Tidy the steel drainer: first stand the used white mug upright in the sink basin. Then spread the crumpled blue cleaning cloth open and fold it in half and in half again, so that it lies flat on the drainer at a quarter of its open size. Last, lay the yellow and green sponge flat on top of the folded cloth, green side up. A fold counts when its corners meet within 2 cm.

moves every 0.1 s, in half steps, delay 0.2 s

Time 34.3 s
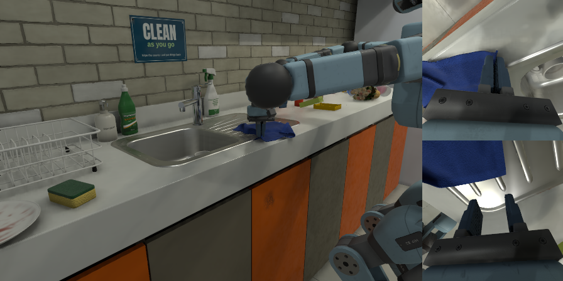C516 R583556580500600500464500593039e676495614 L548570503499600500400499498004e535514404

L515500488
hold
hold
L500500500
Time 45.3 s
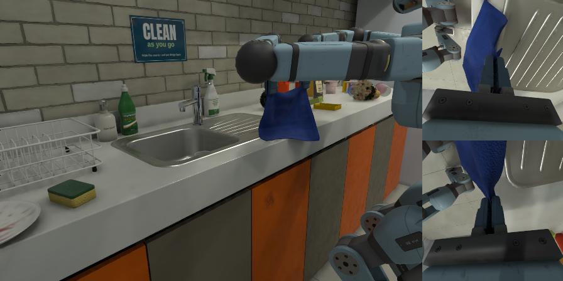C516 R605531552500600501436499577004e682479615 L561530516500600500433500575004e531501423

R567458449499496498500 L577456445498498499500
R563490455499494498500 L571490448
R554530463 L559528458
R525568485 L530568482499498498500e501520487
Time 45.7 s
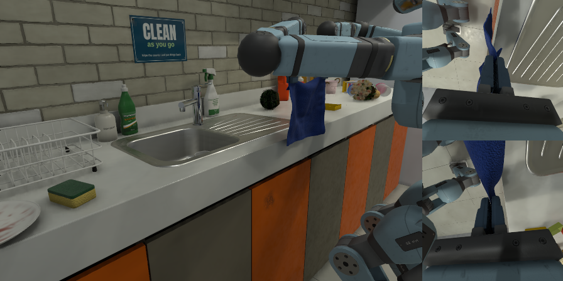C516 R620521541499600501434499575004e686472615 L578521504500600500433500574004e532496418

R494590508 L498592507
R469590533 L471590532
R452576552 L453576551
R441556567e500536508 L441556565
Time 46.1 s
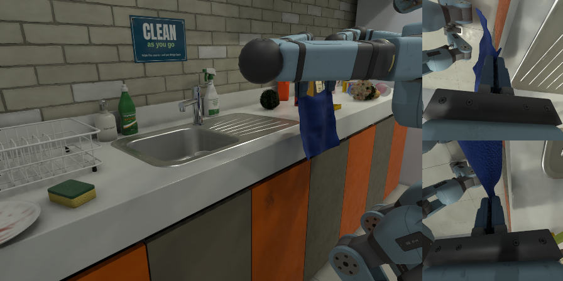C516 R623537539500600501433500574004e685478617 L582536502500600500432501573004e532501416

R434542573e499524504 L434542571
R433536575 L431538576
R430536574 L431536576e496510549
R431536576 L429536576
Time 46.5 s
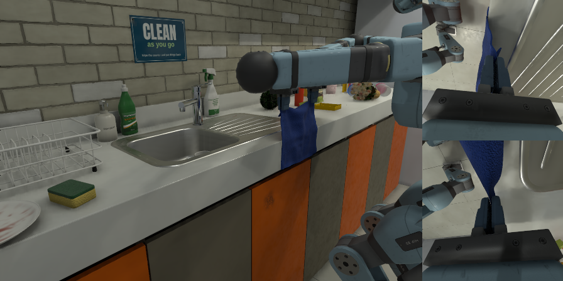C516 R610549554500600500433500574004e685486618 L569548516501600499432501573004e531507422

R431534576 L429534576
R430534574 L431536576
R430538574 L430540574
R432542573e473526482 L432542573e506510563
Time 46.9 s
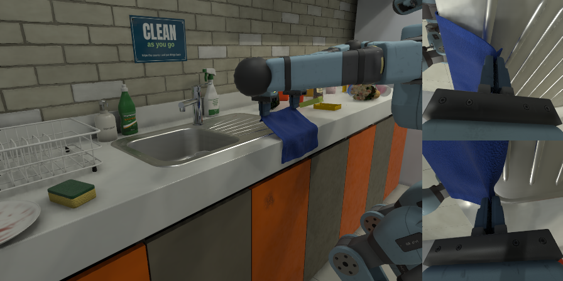C516 R595557571500600500433500574004e682494618 L554557532501600499432501573004e530510434

R434542571 L432542573
R437542568 L436540571
R440540563 L442540565
R454528547 L457530548
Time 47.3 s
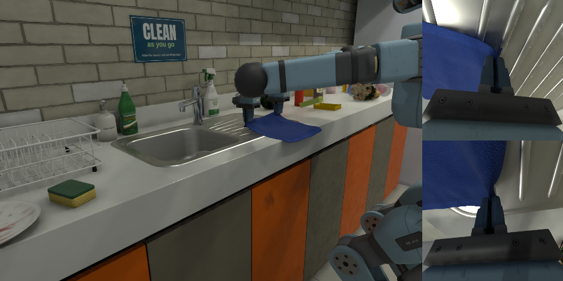C516 R582565585501600500433500574004e676500614 L541565546501600499432501573004e532513447

R471518530 L471520532
R487506514 L486506516
hold
hold
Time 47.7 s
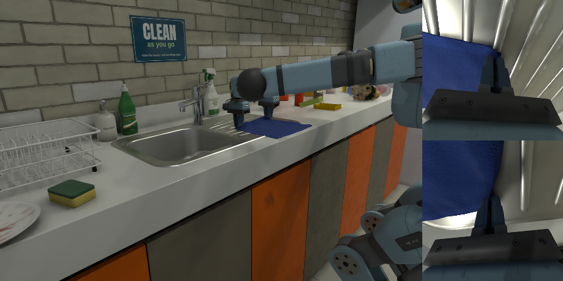C516 R572572596500600500433500574004e670506609 L531572557501600499432501573004e534517457

R498498499500498500500
hold
R500500500
R500500500500500500536 L500498500500500500536
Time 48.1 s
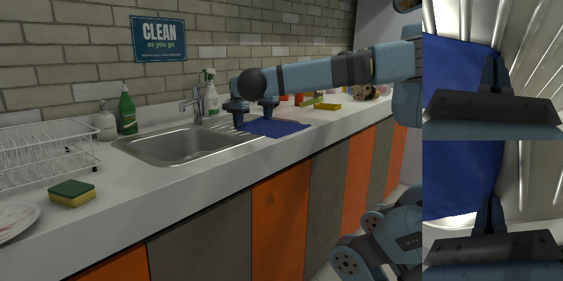C516 R572572596500600501432499574004e669506608 L530572557501600500432501573004e534517458

R497496505 L497496505
R494494508 L494494508
R493494506 L493496506
R498496501 L497494503
R500482500 L500482500
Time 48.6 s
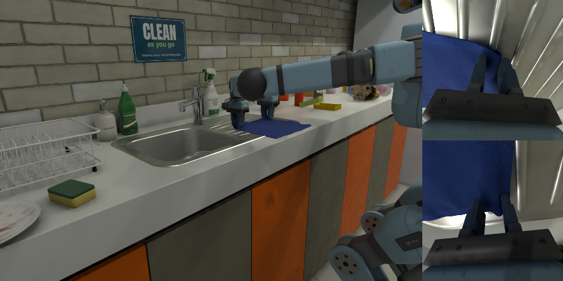C516 R571571597500600501432499574040e669506608 L530571558501600500432501573033e534517459

R502466499 L503466497
R512446489 L511448487e494472483
R524440475 L522440474e490468471
R544460453 L541458452e488478455
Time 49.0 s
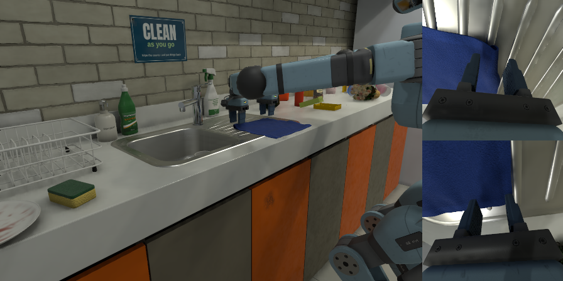C516 R571567597500600501432499574040e669504608 L530567558501600500432501573040e534515459

R560490437 L557488433
R568504428 L563504426500500500500
R570506428 L565508423
R570506428498498499500 L565506423
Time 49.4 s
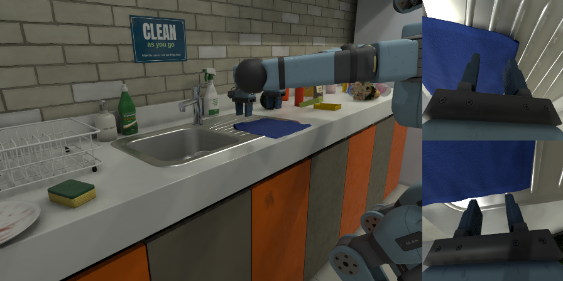C516 R580559587500600501432499574040e675498613 L538559549500600500432500573040e532511449

R570508428 L565506425e498500436
R567510431 L564510428e499500442
R562516436e515496509 L559514433500500500500e501502450
R547530451 L545528449e503510462
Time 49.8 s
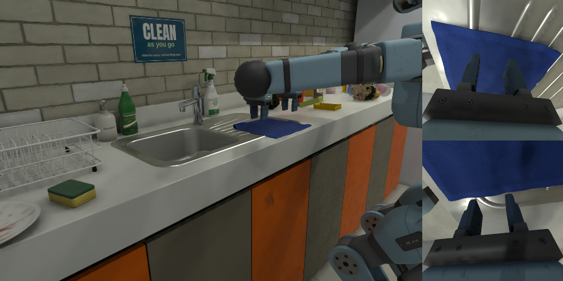C516 R595560572500600500432499573040e682496618 L552560532500600500432500573040e531512434

R531538467 L531540467e502512477
R517542479 L517544479
R510534489 L510534489
R505518495 L505518495
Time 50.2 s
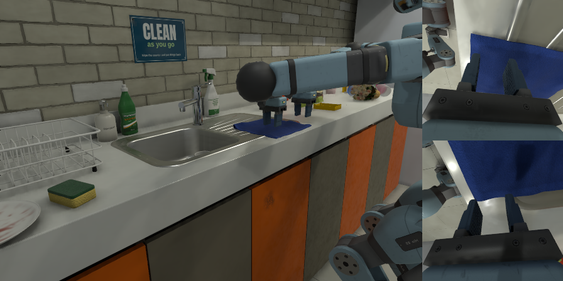C516 R606566561500600500432500573040e684497619 L562566520499600501432499573040e531513426

hold
hold
hold
R500514500 L500514500
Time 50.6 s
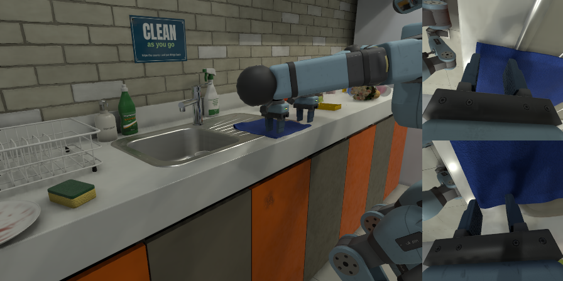C516 R607570559500600500432500573040e684500619 L564570519500600500432499573040e531515425

R499526498 L500528500
R499528498 L500528500
R500522500 L498520501
R500512500 L500512500
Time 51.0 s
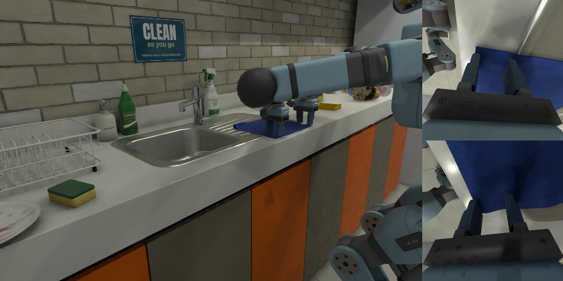C516 R607574559500600500432500573040e683501619 L564574519500600500432500573040e531517425

R500508500500500500490 L499508498498500501490
R498508501500500500490 L498508501498500499490
R500508500500500500490 L500508500499500498490
R500508500499500498490 L499508498500500500490
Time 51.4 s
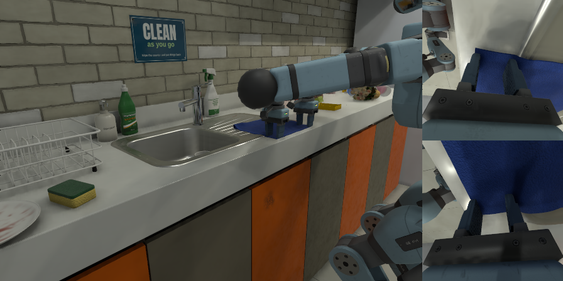C516 R607575559499600500432499573040e683503619 L564575519499600500432499573038e531517425

R500506500499500498490 L499508498500500500490
R500506500500498500490 L500508500498500499490
R498508501500498500490 L498508501498500499490
R499508502499500498491 L498508501500500500490
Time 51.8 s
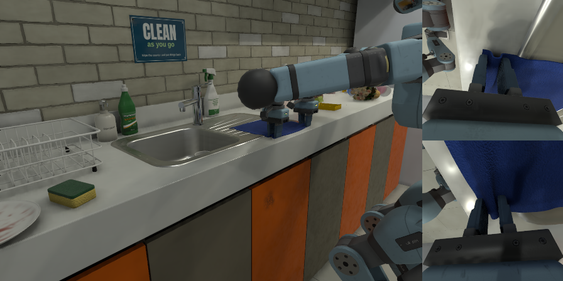C516 R607575559500600500432499573019e683503619 L564575519500600501432499573020e532517425

R499506502499500498494 L499508498500500500494
R499506502500500500494 L498508499500500500494
R500508500
hold
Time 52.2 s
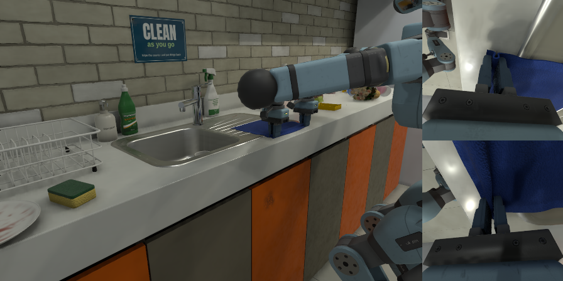C516 R607575559500600500431500573009e683503619 L564575519500600501432499573009e531517425

hold
R497488503 L497488503
R492468508 L492468508
R486446516 L486446516
R481434522 L481434523
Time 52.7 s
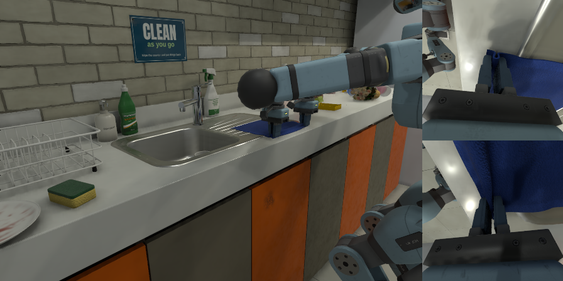C516 R607574559499600500431499573009e683502619 L563574519500600501432499573009e531517425

R469434533 L473436532
R460446544499500498500 L461446541e496470534
R453460549e492482494 L453460549498500499500
R450472554e487486491 L450472554
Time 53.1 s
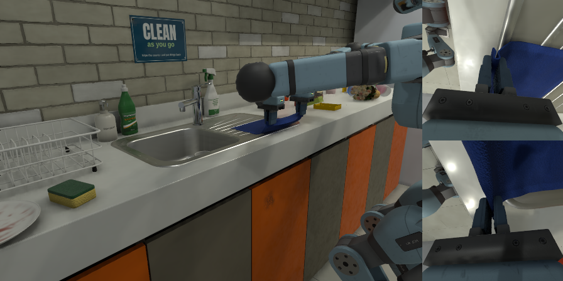C516 R603563563500600500431499573009e684496619 L560563523499600500432499573009e531513428

R447488557e485496489 L449488557
R447506557 L447504557
R448520555 L448520555
R453532549 L455534549
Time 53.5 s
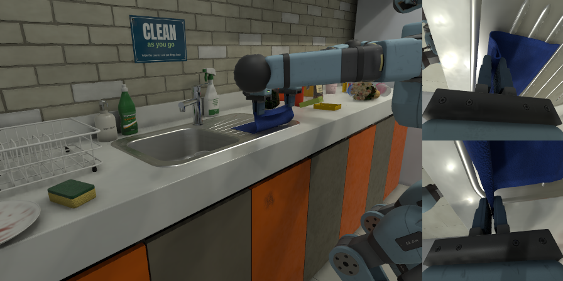C516 R592555576501600500431501573009e681494617 L549555535501600499432501573009e530508438

R464538538 L466540538
R476542525 L477542524
R484544519 L484544517
R489544513 L488546511
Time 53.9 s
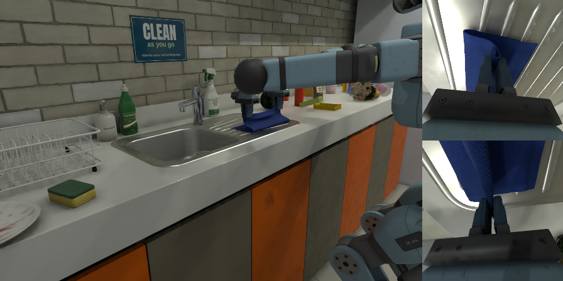C516 R582561586501600499431501573009e676499614 L539561546501600499432501573009e531511447

R492540508 L492540510
R492530508500500500532 L492530508500500500531
R492514510 L492514508
R490498511 L490498511
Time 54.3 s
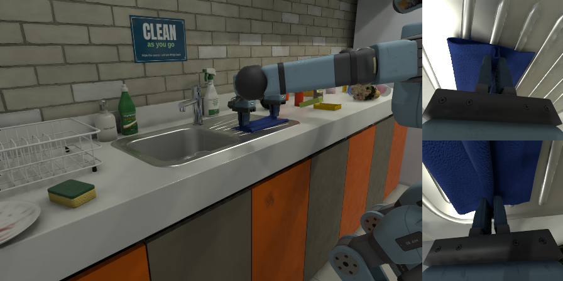C516 R579570590501600500431501573009e674504612 L536570549500600499432501573009e532516450

R493494506
R499494502 L499494502
R500482500 L500482500
R502462501 L501466502
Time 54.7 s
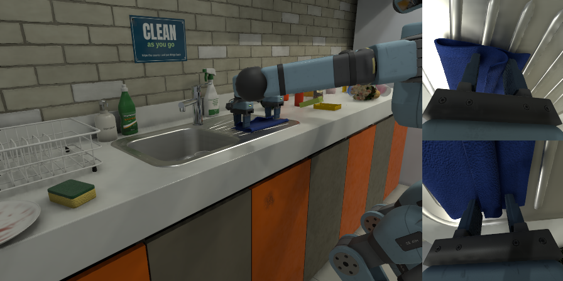C516 R577571591501600500431501573041e673505611 L534571551500600499432501573040e533516452

R515440502 L506450507
R536430505500500500510 L513444511500498500500
R565442510 L518458514500486500500
R588462512500502500516 L521482515500474500500e502488516
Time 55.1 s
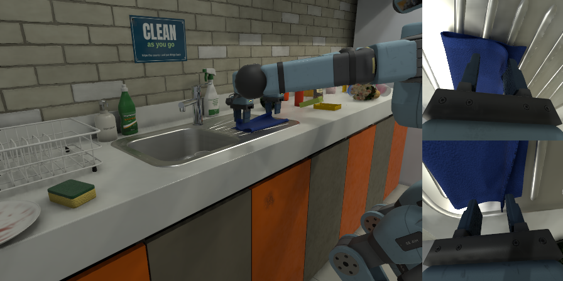C516 R578564592501600500431501573041e675501613 L534565552500600499432501573040e532514452

R599472514 L524498521500468500500
R601472513499500498507 L527500526500466500500
R601472513e591472538 L532500527500464500500
R601474513498500499507 L532500527500464500500
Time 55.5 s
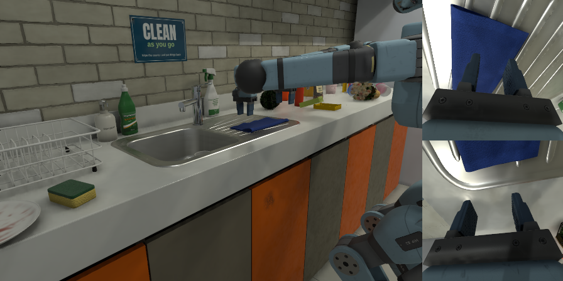C516 R596553594500600500432500573058e690494623 L539559555500600499421501561040e533511456

R602474513 L534502528500466500500
R603474514499500498507 L534502528500466500500
R601472515 L534500528500466500500
R599472514500500500507 L532500529500466500500e510498530
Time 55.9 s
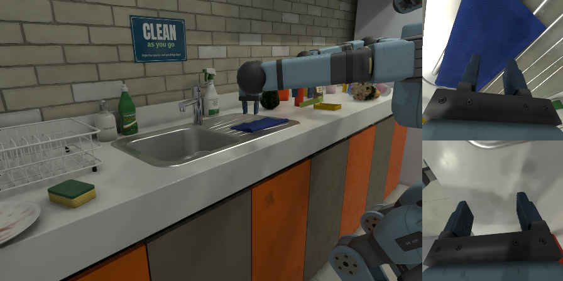C516 R618547597500600500432500573072e711489630 L546559561501600499407501537040e535513462

R594474513 L532502529500466500500e511494532
R587478510 L534500528500466500500e512502530
R567482510 L534500528500466500500e513502534
R543490505 L532502529500466500500
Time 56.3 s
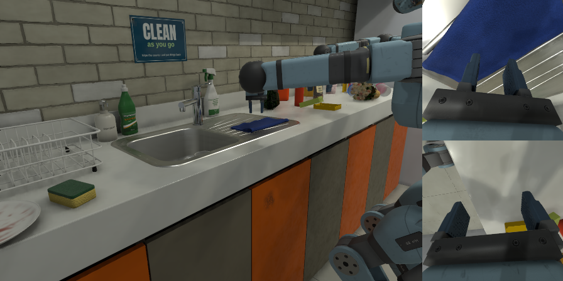C516 R639541600500600500432500573086e733487634 L553559568501600499401501512040e537512469

R519496503 L532502527500466500500
R505498503499502498503 L532500529500466500500
L532502529500466500500
L534502528500466500500
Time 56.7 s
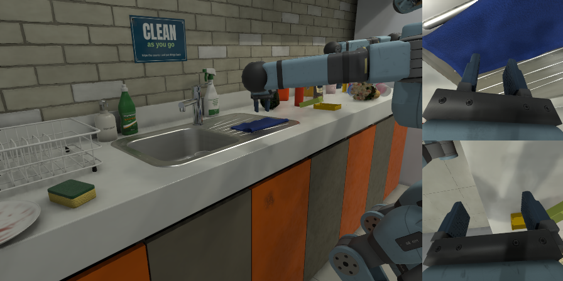C516 R650538601500600500432500573086e744486634 L561559574501600499401501485040e540513476

L534500528500466500500
L532500527500466500500
L534502526500466500500
L532502527501466502500
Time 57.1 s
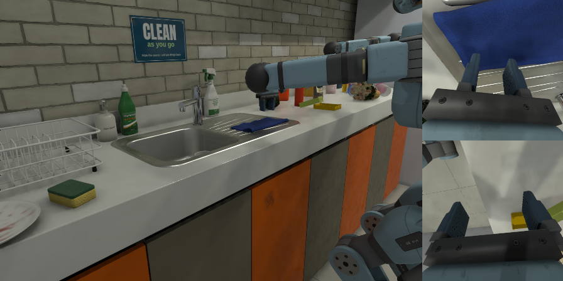C516 R650538601501600500432501574089e744486634 L568560580501600499408500460040e544514484

L526502522501468502500
L521508517500470500500e514502521
L516528514500482500500e513510517
L513544511500494500500e512520513
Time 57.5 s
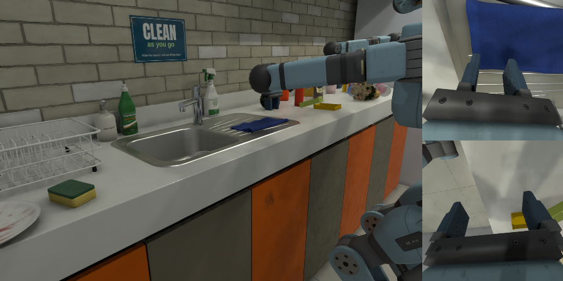C516 R650538601501600500432501574089e744486634 L574560586500600500420500440040e548515490

L508546506e508522508
L502536501e505518503
L500520500e502510501
L500506500
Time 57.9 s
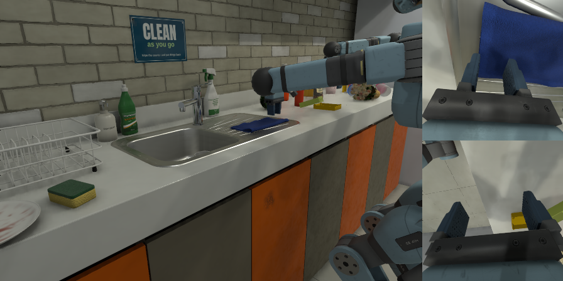C516 R650538601501600500432501574089e744486634 L578568589500600499427500431040e550519493

hold
hold
L498510499
L497520497
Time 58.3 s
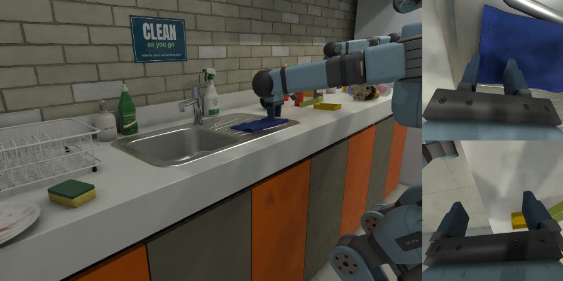C516 R650538601501600500432501574089e744486634 L578570588500600499427500432040e550520493

L499524496
L499518498
L500510500
L500508500500500500490
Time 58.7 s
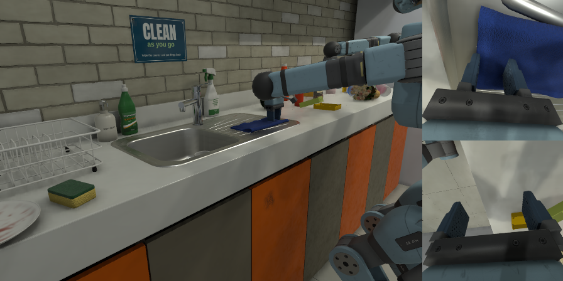C516 R650538601501600500432501574089e744486634 L578574588500600499427500432039e550522492

L499508498500500500490
L499508498500500500490
L500508500500500500490
R500500500 L500508500500500500490
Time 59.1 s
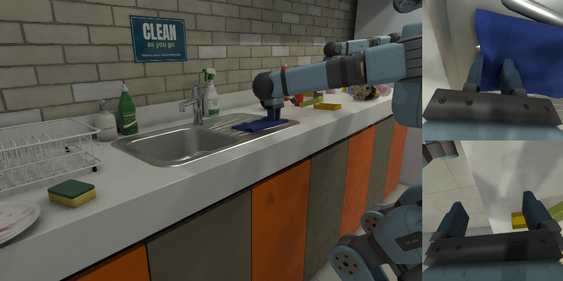C516 R650538601501600500432501574089e744486634 L578574588500600499427500432030e550522492

L498508501500500500490
L498508501500500500490
L499508498500500500494
L499508498500500500494
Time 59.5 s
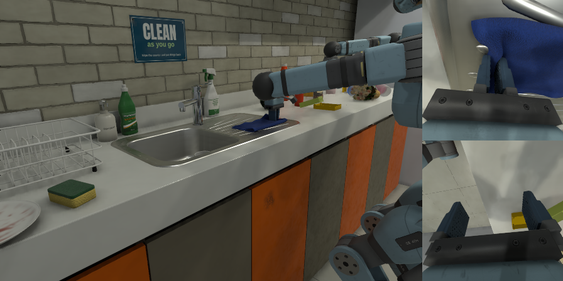C516 R650538601501600500432501574089e744486634 L578574588500600500427500431011e550522492

hold
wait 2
L495486495499500498500
L487464489501500496500
L477442481505500495500e475474469
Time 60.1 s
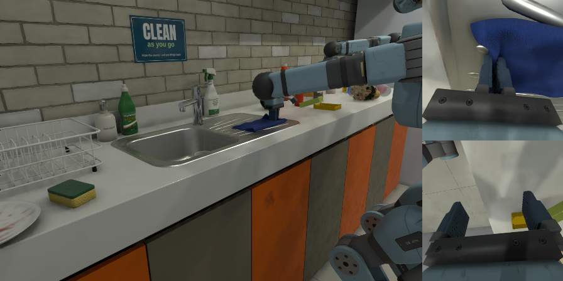C516 R650538601501600500432501574089e744486634 L578574588500600500427500431007e550522492

L470432473508500492500e468470457
L459436463512500489500e463482439
L451450455515500486500e460492426
L443466449516500483500
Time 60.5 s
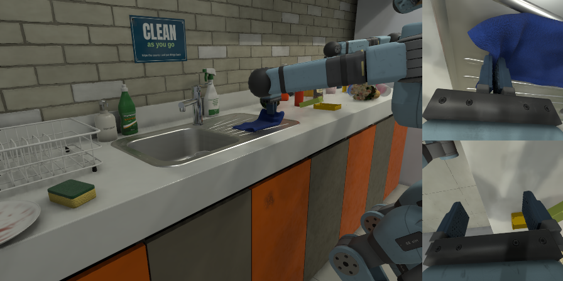C516 R650538601501600500432501574089e744486634 L573563584505600503427506432006e545518486

L440476445516500481500
L440484443516502481500
L440496443516502481500
L440510445516500481500
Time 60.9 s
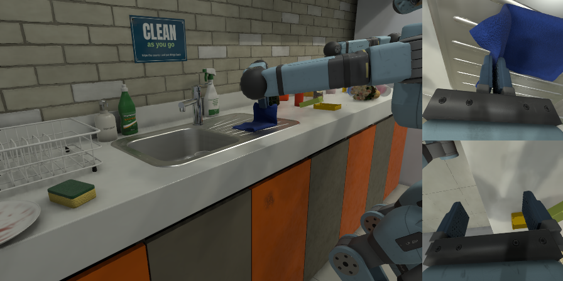C516 R650538601501600500432501574089e744486634 L561554573516597515429522433006e537518468

L443520447516500481500e489522418
L451530455513500486500
L462536466510500489500
L475542476508500492500
